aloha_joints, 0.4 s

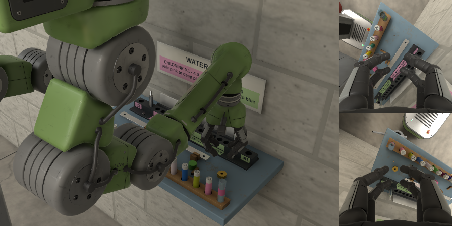R joints -3 -33 87 57 133 134 15, 463 -166 136, 8 4 -100, -49 87 0, 23, tips 18 -21 146, 18 18 146, -18 18 146, -18 -18 146. L joints 6 -10 73 51 117 151 -39, 510 240 155, 0 0 -100, 87 49 0, 29, tips 18 26 146, 18 -19 145, -18 -19 145, -18 19 145. Torso joints 791. Base. Camera -248 -612 770, 63 56 -54, 66 -75 1
[0.100, -0.175, 1.272, 0.892, 2.050, 2.634, -0.676, 0.23, 0.018, 0.026, 0.146, 0.018, -0.019, 0.145, -0.018, -0.019, 0.145, -0.018, 0.019, 0.145, -0.055, -0.583, 1.510, 1.000, 2.317, 2.338, 0.256, 0.18, 0.018, -0.021, 0.146, 0.018, 0.018, 0.146, -0.018, 0.018, 0.146, -0.018, -0.018, 0.146, 0.791, 0.000, 0.000, 0.000]

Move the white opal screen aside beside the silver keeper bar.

[0.101, -0.172, 1.271, 0.887, 2.050, 2.636, -0.676, 0.27, 0.018, 0.025, 0.147, 0.018, -0.025, 0.147, -0.018, -0.025, 0.147, -0.018, 0.025, 0.147, -0.056, -0.582, 1.510, 0.999, 2.315, 2.338, 0.258, 0.18, 0.018, -0.019, 0.147, 0.018, 0.019, 0.147, -0.018, 0.019, 0.147, -0.018, -0.019, 0.147, 0.791, 0.000, 0.000, 0.000]
